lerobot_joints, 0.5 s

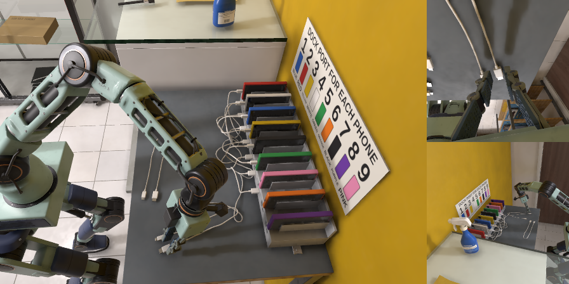R joints -19 47 -61 88 23 79 116, 446 -213 37, -33 -11 -94, 34 -94 -1, 25. Torso joints 267. Base. Camera 503 -477 802, 9 61 -79, 99 -10 4
{"j1.pos": -18.5, "j2.pos": 47.0, "j3.pos": -60.6, "j4.pos": 88.4, "j5.pos": 23.4, "j6.pos": 78.6, "j7.pos": 116.2, "grip.pos": 18, "t1.pos": 266.7, "forward.pos": 0.0, "left.pos": 0.0, "turn_left.pos": 0.0}

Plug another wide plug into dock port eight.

{"j1.pos": -18.6, "j2.pos": 47.5, "j3.pos": -60.0, "j4.pos": 89.7, "j5.pos": 23.8, "j6.pos": 76.8, "j7.pos": 115.8, "grip.pos": 18, "t1.pos": 266.8, "forward.pos": 0.1, "left.pos": 0.0, "turn_left.pos": 0.0}
